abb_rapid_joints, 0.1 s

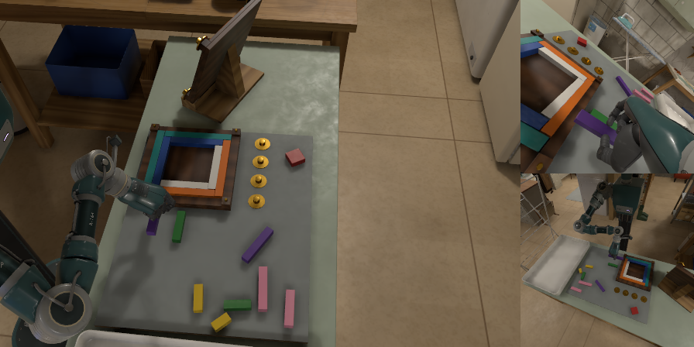R joints 54 23 -89 124 18 -99 92, 396 56 79, 0 3 -100, 100 2 0, 8, tips 18 30 107, 18 62 108, 6 44 63, -10 43 56, -22 42 51. Torso joints 732. Base. Camera 736 -572 1144, -7 59 -81, 99 11 -1
MoveAbsJ [54.0,23.5,-88.8,124.4,17.5,-98.9,92.2], vmax, fine, tool0;
g_MoveTo 8.0;
Set_thumb [17.8,30.2,106.8];
Set_index [18.2,62.1,108.3];
Set_middle [6.4,44.3,63.0];
Set_ring [-9.6,42.6,55.9];
Set_little [-21.8,41.6,50.7];
Set_torso [732.0];
Set_base [0.0,0.0,0.0];

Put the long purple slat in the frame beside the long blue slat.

MoveAbsJ [53.9,13.7,-89.0,117.7,16.9,-100.9,93.8], vmax, fine, tool0;
g_MoveTo 0.0;
Set_thumb [17.4,37.1,102.7];
Set_index [19.0,53.3,103.8];
Set_ring [-9.7,42.9,55.9];
Set_little [-21.5,41.7,50.6];
Set_torso [731.2];
Set_base [-0.1,0.1,0.0];
